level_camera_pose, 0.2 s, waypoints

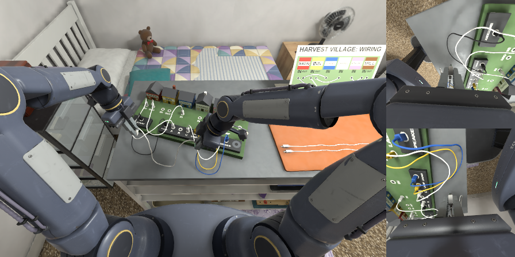R 20 544 320, -38 92 5, -11 1 -99, 11. L -223 538 381, 28 95 -13, 36 2 93, 11. Base. Head 0 54. Camera 696, 0 81 59, 100 0 0
R505636330462592505489501401011 L444635345528595487536502593011 B500500500 E500500

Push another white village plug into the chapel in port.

R500637339451587503493500400000 L445636347537591481544500590000
